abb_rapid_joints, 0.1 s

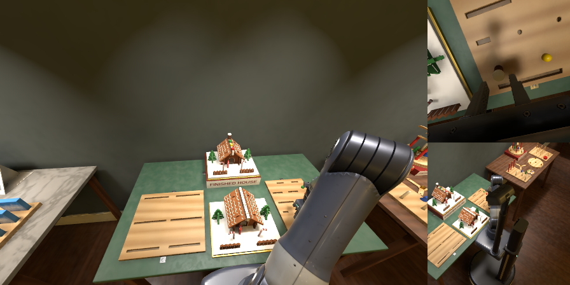R joints 49 39 100 0 41 -48, 322 -305 98, 0 0 -100, -2 -100 0, 38. Torso joints 580. Base. Camera 28 143 782, 81 -9 -59, -11 -99 0
MoveAbsJ [49.3,39.3,100.3,0.0,40.6,-48.1], vmax, fine, tool0;
g_MoveTo 37.6;
Set_torso [580.5];
Set_base [0.0,0.0,0.0];

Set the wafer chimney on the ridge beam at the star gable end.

MoveAbsJ [49.4,40.4,100.4,-0.1,39.3,-48.2], vmax, fine, tool0;
